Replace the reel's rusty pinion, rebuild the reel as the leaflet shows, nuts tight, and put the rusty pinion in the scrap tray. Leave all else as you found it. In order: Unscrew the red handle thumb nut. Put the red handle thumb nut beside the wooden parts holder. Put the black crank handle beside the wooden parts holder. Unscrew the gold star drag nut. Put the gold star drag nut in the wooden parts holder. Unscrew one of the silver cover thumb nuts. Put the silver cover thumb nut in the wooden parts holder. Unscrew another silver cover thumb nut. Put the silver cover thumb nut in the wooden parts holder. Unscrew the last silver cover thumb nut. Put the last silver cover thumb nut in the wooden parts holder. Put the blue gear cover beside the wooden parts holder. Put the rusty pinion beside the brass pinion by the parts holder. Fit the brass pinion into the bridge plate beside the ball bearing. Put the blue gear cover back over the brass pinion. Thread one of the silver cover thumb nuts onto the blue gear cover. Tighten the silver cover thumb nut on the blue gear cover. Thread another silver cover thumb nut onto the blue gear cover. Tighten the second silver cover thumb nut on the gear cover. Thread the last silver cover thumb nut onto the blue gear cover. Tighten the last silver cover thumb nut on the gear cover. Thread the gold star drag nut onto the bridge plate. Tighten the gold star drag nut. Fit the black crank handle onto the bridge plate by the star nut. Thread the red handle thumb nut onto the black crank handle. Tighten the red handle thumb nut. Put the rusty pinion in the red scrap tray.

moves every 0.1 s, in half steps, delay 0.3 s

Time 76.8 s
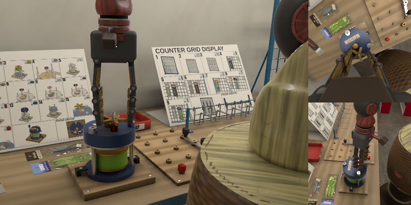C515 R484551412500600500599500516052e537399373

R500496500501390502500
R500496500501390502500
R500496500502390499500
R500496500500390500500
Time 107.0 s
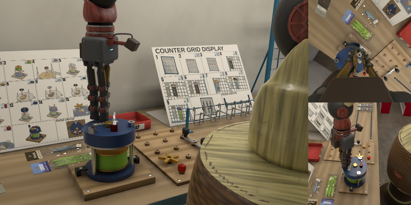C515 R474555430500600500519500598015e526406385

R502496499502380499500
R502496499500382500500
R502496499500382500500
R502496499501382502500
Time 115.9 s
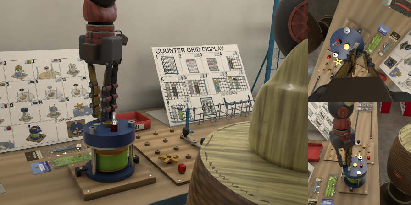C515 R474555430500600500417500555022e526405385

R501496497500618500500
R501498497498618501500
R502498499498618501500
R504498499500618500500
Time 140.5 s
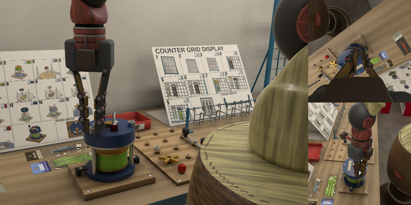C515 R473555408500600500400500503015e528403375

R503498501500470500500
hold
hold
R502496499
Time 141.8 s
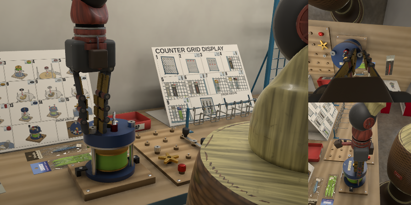C515 R473555408500600500413500451022e528403375

R503498501498618501500
R503496501500618500500
R503496501500618500500
R502496499500618500500
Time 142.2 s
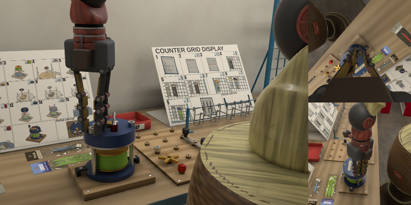C515 R473555408500600500405500532022e528403375

R504498499500618500500
R504498499500618500500
R502498499500618500500
R503496501500618500500
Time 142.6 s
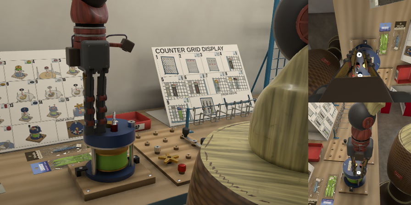C515 R473555408500600500460500592022e528403375

R503496501498618501500
R502496499498618501500
R502498499500618500500
R502498499500618500500
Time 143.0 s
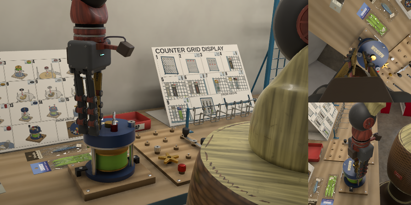C515 R473555408500600500541500591022e528403375

R502498499500618500500
R502496499500618500500
R502496499500618500500
R504498499501620502500
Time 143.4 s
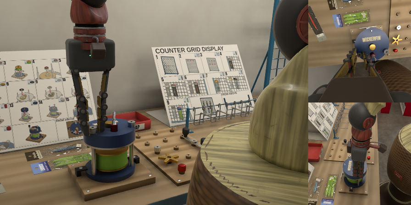C515 R473555408500600500595500531022e528403375

R504498499501620502500
R502498499498618501487
R500496500498618501500
R501496502500610500500
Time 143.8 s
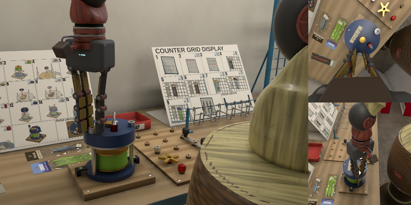C515 R473555408500600500587500450022e528403375

R503496501500572500500
hold
hold
R502498499
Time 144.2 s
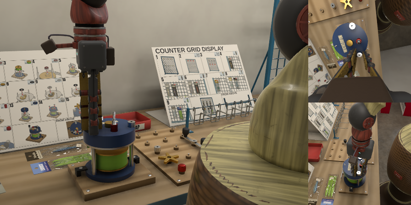C515 R473555408500600500523500403022e528403375

hold
hold
hold
R502498499500454500500
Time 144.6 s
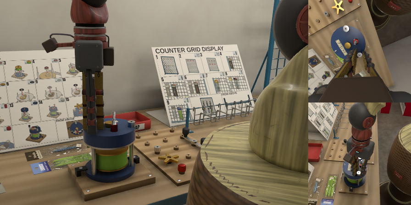C515 R473555408500600500510500401017e528403375

R503498501500408500500
R503498501501384502500
R503498501501382502500
R503498501503382501500
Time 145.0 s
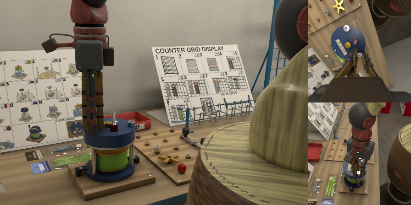C515 R473555408500600500521500402015e528403375

R503498501502382499500
R503498501502382499500
R503498501500382500500
R503498501500382500500
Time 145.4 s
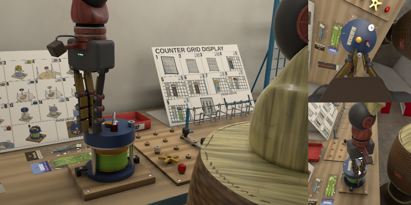C515 R473555408500600500586500449015e528403375

R502498499500382500500
R502498499500380500500
R502498499500380500500
R502498499500382500500
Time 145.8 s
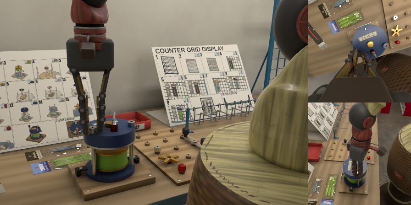C515 R473555408500600500596500529015e528403375

R502498499500382500500
R502498499500382500500
R502498499501382502500
R502498499501382502500
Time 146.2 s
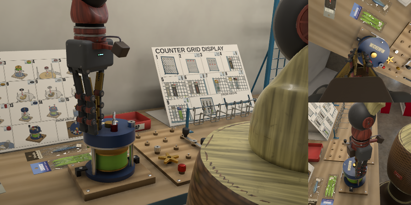C515 R473555408500600500543500590015e528403375

R502498499502382499500
R502498499502382499500
R502498499502380499500
R502498499500382500500
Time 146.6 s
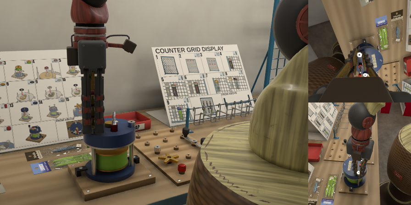C515 R473555408500600499462500592015e528403375

R502498499500382500500
R504498499501382502500
R504498499501382502510
R504498499500382500507
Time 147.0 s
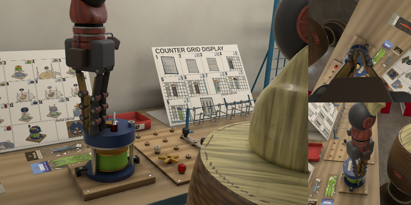C515 R473555408500600500410500543015e528403375

R502498499500388500500
R502498499500428500500
R503498501500470500500
R503496501
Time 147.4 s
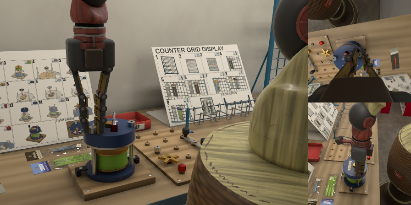C515 R473555408500600500412500453015e528403375

hold
hold
hold
R502498499500546500500
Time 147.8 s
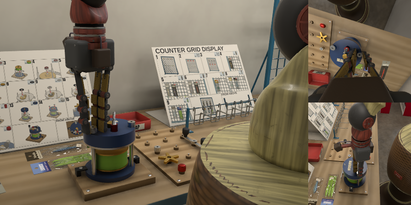C515 R473555408500600500432500427022e528403375

R502498499500594500500
R502498499500618500500
R503496501500618500500
R503496501500618500500
R503496501500618500500
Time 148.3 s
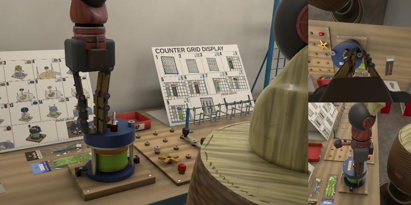C515 R473555408500600500413500451022e528403375

R502498499500618500500
R502498499500618500500
R503498501500618500500
R503496501500618500500
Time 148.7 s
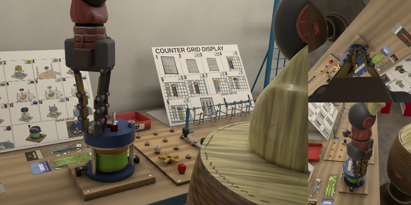C515 R473555408500600500405500532022e528403375

R503496501500618500500
R502496499500618500500
R502498499500618500500
R502498499499618503500
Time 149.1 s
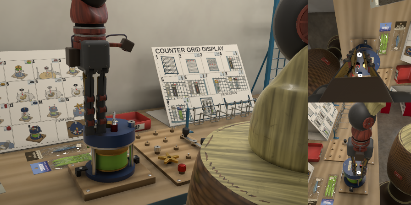C515 R473555408500600500460500592022e528403375

R504498501499618503500
R504496501500620500500
R502496499500620500500
R500498500500618500500
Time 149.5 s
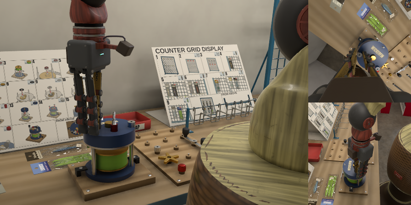C515 R473555408500600500541500591022e528403375

R502498499498618501500
R502498499498618501500
R504496499500618500500
R504496499500618500500
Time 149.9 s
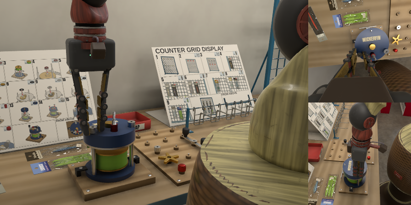C515 R473555408500600500595500531022e528403375

R502496499500618500500
R502498499500618500487
R502498499500618500500
R502498499501610502500
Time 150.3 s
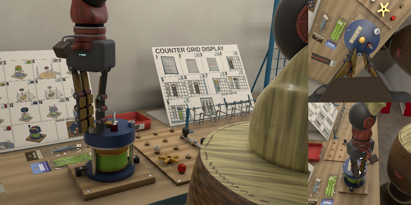C515 R473555408500600500587500450022e528403375

R502496499501572502500
R503496501500530500500
hold
hold
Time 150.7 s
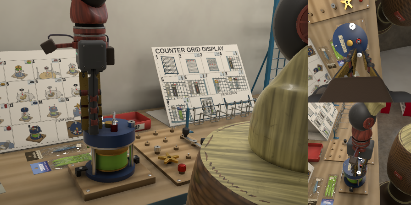C515 R473555408500600500523500403017e528403375

hold
hold
R503496501501456502500
R503496501500414500500
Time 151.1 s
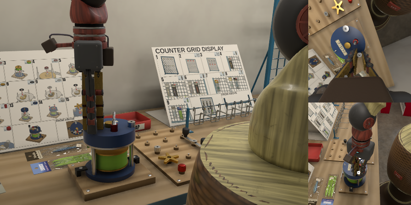C515 R473555408501600500510500401015e528403375

R503496501500392500500
R503496501500390500500
R503496501500390500500
R503496501500390500500
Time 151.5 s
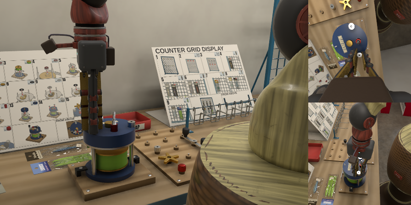C515 R473555408500600500538500407015e528403375

R503496501500390500500
R503496501500390500500
R502496499500390500500
R502496499500390500500
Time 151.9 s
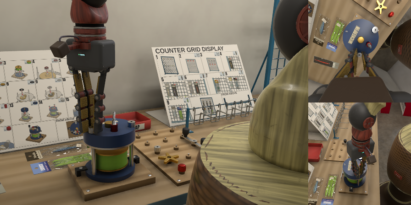C515 R473555408500600500592500460015e528403375

R502496499500390500500
R502496499501390502500
R502496499501390502500
R502496499502390499500
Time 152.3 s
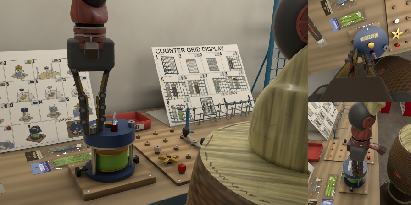C515 R473555408500600500593500536015e528403375

R502496499502390499500
R502496499500390500500
R502496499500390500500
R502496499500388500500
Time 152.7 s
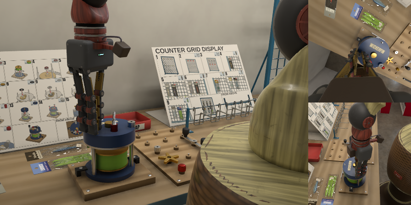C515 R473555408500600500542500591015e528403375

R502496499500388500500
R502496499500390500500
R502496499502390499500
R502496499503390501500
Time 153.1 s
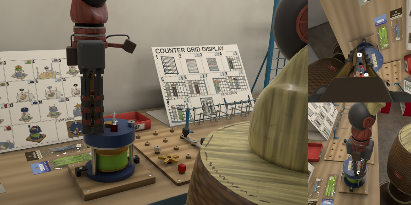C515 R473555408500600500475500597015e528403375

R502496499501390502500
R502496499500390500500
R502496499500390500500
R502496499500390500510
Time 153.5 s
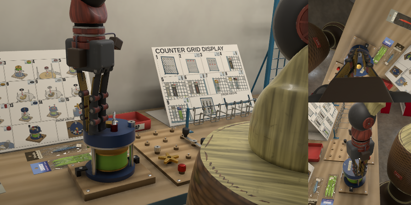C515 R473555408500600500409500543015e528403375

R502496499500390500507
R504496501500398500500
R503496501501434502500
R502498499501472502500
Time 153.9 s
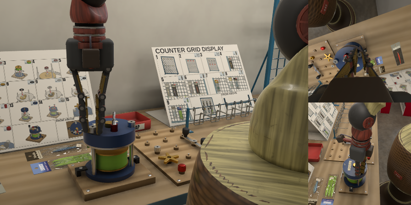C515 R473555408500600500406500467015e528403375

hold
hold
hold
hold
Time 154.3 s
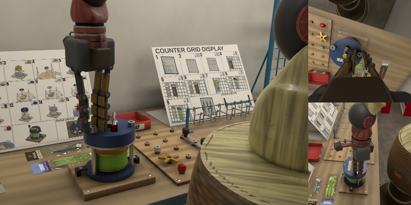C515 R473555408500600500432500426022e528403375

R503496501500546500500
R503496501500594500500
R503496501500618500500
R502498499500618500500
R502498499498618501500
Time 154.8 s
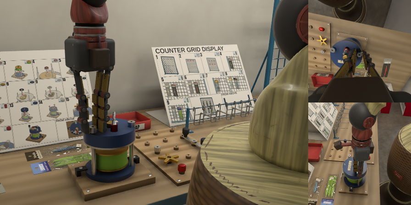C515 R473555408500600500419500441022e528403375

R502498499498618501500
R503496501500618500500
R503496501500618500500
R503496501500618500500
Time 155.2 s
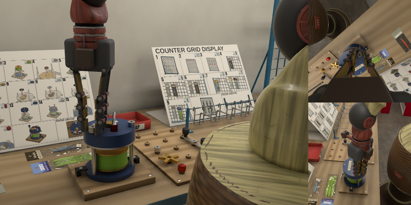C515 R473555408500600500402500521022e528403375

R504498501498618501500
R502498499498618501500
R502498499500618500500
R502496499500618500500
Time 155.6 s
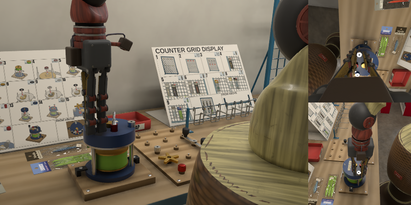C515 R473555408500600500449500586022e528403375

R504496499500618500500
R504496501498620501500
R503498501498620501500
R503498501500618500500
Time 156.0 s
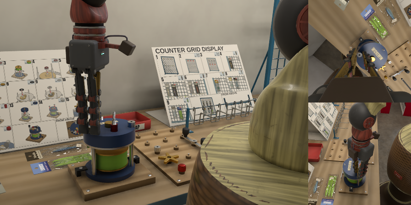C515 R473555408500600500530500596022e528403375

R502498499500618500500
R502496499500618500500
R502496499498618501500
R502498499500618500500
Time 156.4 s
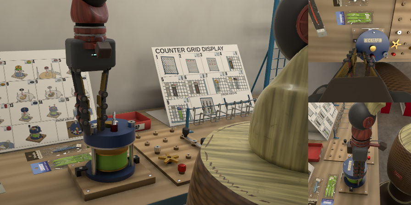C515 R473555408500600500586500551022e528403375

R502498499500618500487
R502498499500618500500
R502496499501610502500
R504496499501572502500
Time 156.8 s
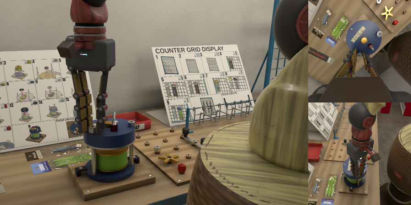C515 R473555408501600500592499461022e528403375

R504496499500530500500
hold
hold
hold
